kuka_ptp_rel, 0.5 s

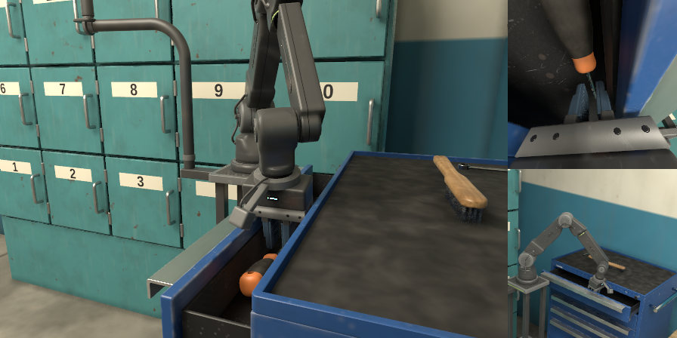R joints -31 34 105 8 52 25, 356 178 891, -21 0 -98, 0 -100 0, 15. Camera 880 334 1134, -91 -35 -23, -36 93 0

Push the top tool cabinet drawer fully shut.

PTP_REL {A1 0.00, A2 -3.65, A3 -0.51, A4 -0.40, A5 4.13, A6 0.68}
GRIP(13.2)
